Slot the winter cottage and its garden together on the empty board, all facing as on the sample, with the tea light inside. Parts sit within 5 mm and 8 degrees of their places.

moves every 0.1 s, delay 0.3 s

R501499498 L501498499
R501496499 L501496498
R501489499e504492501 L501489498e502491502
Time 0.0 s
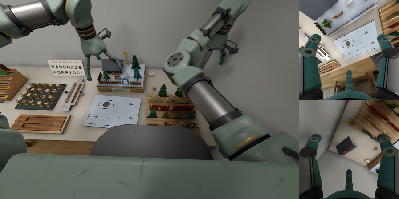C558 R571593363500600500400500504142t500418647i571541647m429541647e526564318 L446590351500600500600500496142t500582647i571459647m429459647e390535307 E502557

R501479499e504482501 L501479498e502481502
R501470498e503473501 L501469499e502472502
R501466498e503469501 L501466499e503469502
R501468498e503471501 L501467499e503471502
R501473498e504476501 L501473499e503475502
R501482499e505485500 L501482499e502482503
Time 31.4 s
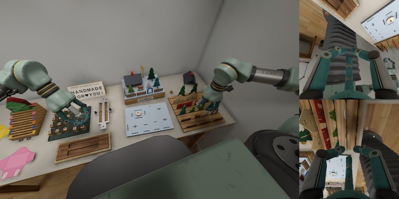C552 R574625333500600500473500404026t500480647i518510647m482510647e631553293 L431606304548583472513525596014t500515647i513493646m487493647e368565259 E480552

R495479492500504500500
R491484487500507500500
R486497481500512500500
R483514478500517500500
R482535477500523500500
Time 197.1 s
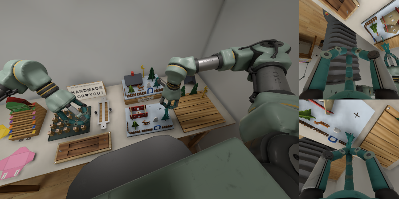C552 R527626335499600497599501517003t500490647i508504646m493504647e596551330 L431606304548583472513525596014t500515647i513493646m487493647e369565259 E480552

R503517499
R502517499
R501517499
R500517499
R500515499
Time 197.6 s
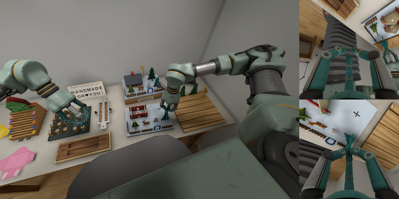C552 R527633335499600497599501516003t500490647i508504646m493504647e595555330 L431606304548583472513525596014t500515647i513493647m487493647e369565259 E480552

R501512499
R500508499
R500505499t500505498i499497499m502496499
Rt500502499i500499499m501499499
Rt500499500i501500500m499500500
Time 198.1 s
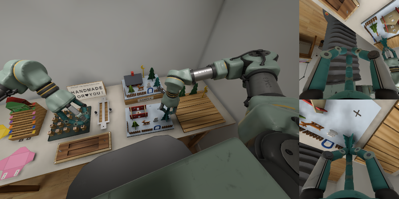C552 R528641335499600497599501516003t500490647i508504646m493504647e595559330 L431606304548583472513525596014t500515647i513493646m487493647e369565259 E480552

Rt500498500i502501500m498501500
Rt500497500i503502500m497501500
Rt500496500i504502500m496502500
Rt500491499i508504500m491505499
Rt500493500m492504500
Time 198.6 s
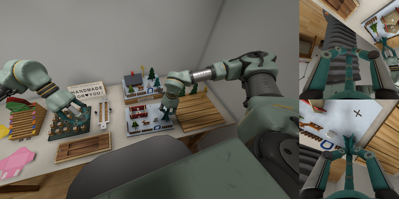C552 R528642335499600497599501516005t500488647i509505646m492505647e594560330 L431606304548583472513525596014t500515647i513493646m487493647e369565259 E480552

Ri505503500m494503500
Rt500499500
hold
hold
hold
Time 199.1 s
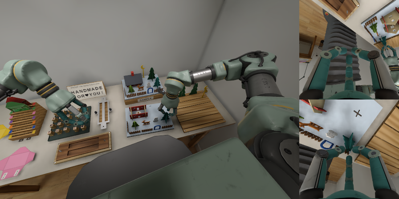C552 R528642335499600497599501516023t500479647i516509646m483510647e594560330 L431606304548583472513525596014t500515647i513493646m487493647e369565259 E480552

R501491499
R502483500
R507475506500502500500
R515472514500503500500
R528473527500506499500
R539476539499508499500
R548480548499510498500
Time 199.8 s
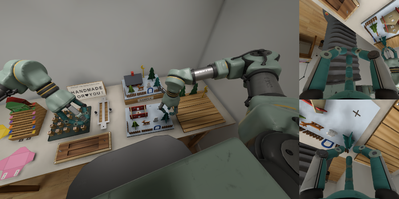C552 R528638335499600497599501516025t500479647i517510646m482510647e596558330 L431606304548583472513525596014t500515647i513493646m487493647e369565259 E480552

R552484552499511498500
R554488554499512498500
R554491554499513499500
R554493555499513499500
R554495555500513498500
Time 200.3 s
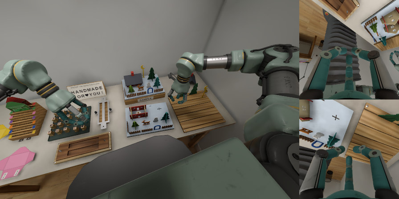C552 R541630349500600496600500506025t500479647i517510646m482510647e605552324 L431606304548583472513525596014t500515647i513493646m487493647e369565259 E480552

R554498555500512498500
R554500554499512498500
R551502550499511498500
R546504545500509499500
R537507536500507499500
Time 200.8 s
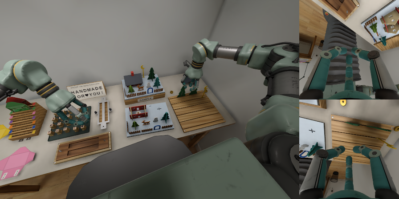C552 R566627374501600494599498486025t500479647i517510646m482510647e607551322 L431606304548583472513525596014t500515647i513493646m487493647e369565259 E480552

R527509526501505499500
R515511515
R507512506
R502509500
hold
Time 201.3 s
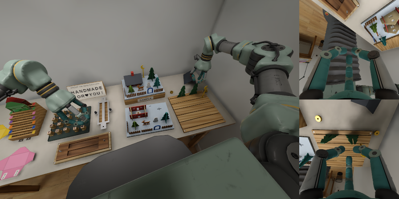C553 R584630392501600492596497474025t500479647i517510646m482510647e597554329 L431606304548583472513525596014t500515647i513493646m487493647e369565259 E480552

hold
hold
hold
hold
hold
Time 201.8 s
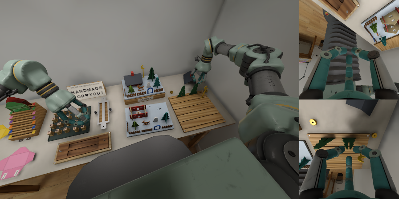C553 R586633394502600493596496473025t500479647i517510646m482510647e595556330 L431606304548583472513525596014t500515647i513493646m487493647e369565259 E480552

R499497498
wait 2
R499504498499500500500
R498512498498500499500
R498522498
R499529497t500505500i497498500m504498500
R500531496
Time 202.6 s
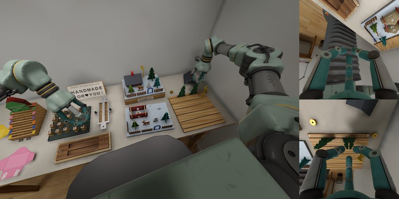C552 R586634394502600492596496473025t500479647i517510646m482510647e595556330 L431606304548583472513525596014t500515647i513493646m487493647e369565259 E480552

R501530495500500500500t500506500i496498500m505497500
R501523495t500505500i496498500m505497500
R500516496t500505500i496498500m505497500
R499508497t500505500i496498500m505497500
Rt500506500i496498500m505497500
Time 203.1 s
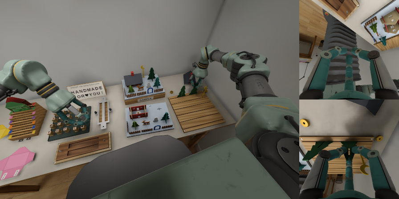C553 R586646393503600491596495473015t500485647i514508646m486508647e591563331 L431606304548583472513525596014t500515647i513493646m487493647e369565258 E480552

Rt500506499i496498500m501499499
Rt500506499i496497500
Ri496497500
R500497498t500501500i495497500
R500491498t500505497i494496496m508495496
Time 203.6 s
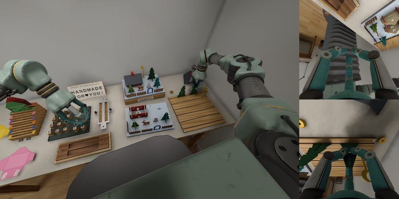C553 R586650393502600491596495473005t500491647i509506647m490506648e589566332 L431606304548583472513525596014t500515647i513493646m487493647e369565259 E480552

R499483497t500514492i484490488m518489489
R498474497t500522485i475486478m527484479
R496468495t500523484i473485476m528484477
R486467490501501501500
R473469482502501501500i474485478m527484478
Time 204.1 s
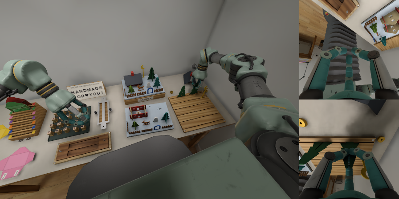C553 R586647393503600491596495473000t500494647i506503646m491506646e590565331 L431606304548583472513525596014t500515647i513493646m487493647e369565258 E480552

R455475473504501501500e520480491
R442479465505502501500e518482490
R433485460506502501500
R428490457506502502500
R427495456506502502500
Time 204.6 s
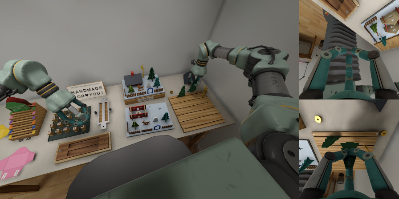C553 R576636388502600494596497472000t500495646i505504646m491506646e598556328 L431606304548583472513525596014t500515647i513493646m487493647e368565259 E480552

R427498456506502502500
R427502456506503502500
R428506457506503502500
R431511459505502502500
R438516462505502502500
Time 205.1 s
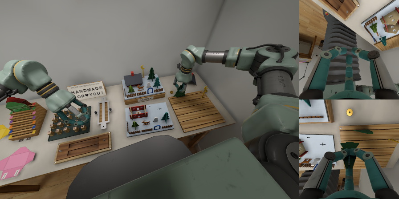C552 R547633371500600503595501469000t500495646i505504646m492506646e601553327 L431607304548583472513525596014t500515647i513493646m487493647e369565259 E480552

R451521470
R466524478503501501500
R482523488
R492520494
R498512498
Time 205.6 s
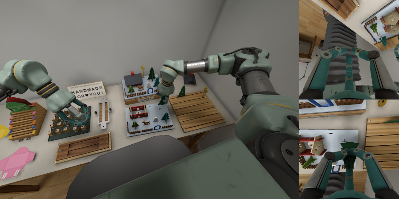C552 R522639357498599510594505467000t500495646i505504646m492506646e589559333 L431607304548583472513525596014t500515647i513493646m487493647e369565259 E480552

R500506499
hold
R501499499
hold
hold
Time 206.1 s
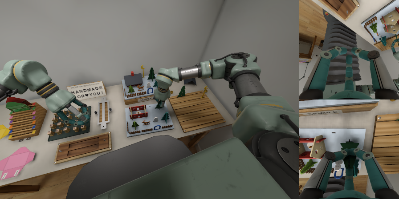C552 R518646355498599511594505467000t500495646i505504646m492506646e584564334 L431607304548583472513525596014t500515647i513493646m487493647e369565259 E480552

hold
hold
R501499500
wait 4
R501500499500501502500
R500501498
R500503498500501503500
R500503498
R501504499
